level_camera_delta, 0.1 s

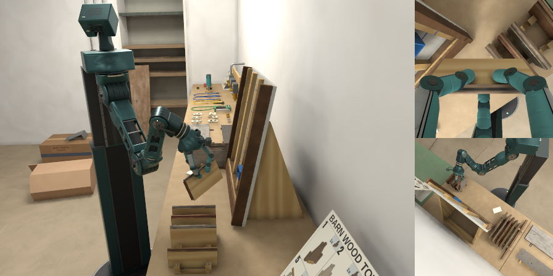R -36 488 1004, 27 96 -3, -92 25 -30, 27, tips 0 -24 153, 21 12 153, -15 9 157. Base. Camera 1589, -1 34 94, 100 2 0

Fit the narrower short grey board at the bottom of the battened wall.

R517505532496482496485t500505498i495496498m519489491 B500500500
